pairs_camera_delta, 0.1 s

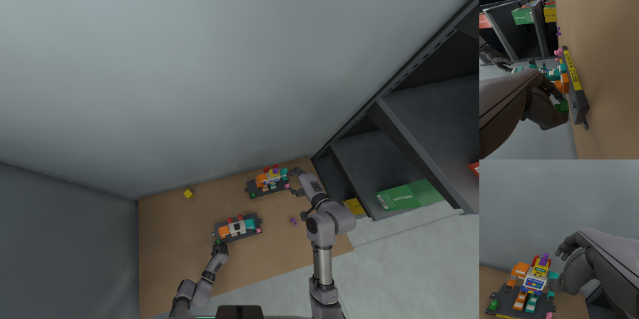R 215 95 668, -29 8 95, -7 -100 7, 50, tips 15 15 124, 23 79 125, 5 79 125, -11 40 66, -27 37 60. L -106 427 825, -22 -56 80, -91 41 3, 9, tips 15 -29 124, 22 -61 126, 5 -44 65, -12 -42 57, -28 -40 52. Base. Head 0 66. Camera 980, 0 -41 -91

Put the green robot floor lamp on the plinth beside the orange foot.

R: position x=+0 y=+0 z=+0 grip=+1 thumb thumb_x=+0 thumb_y=+0 thumb_z=+0 index index_x=+0 index_y=+0 index_z=+0 ring ring_x=+0 ring_y=+0 ring_z=+0 little little_x=+0 little_y=+0 little_z=+0 | L: position x=+1 y=+1 z=+4 rotation rx=-0.1 ry=-0.1 rz=+0.2 grip=-9 thumb thumb_x=+1 thumb_y=-7 thumb_z=-2 index index_x=-1 index_y=+7 index_z=-3 middle middle_x=+0 middle_y=+0 middle_z=+0 ring ring_x=+0 ring_y=-1 ring_z=-1 little little_x=+0 little_y=+0 little_z=-1
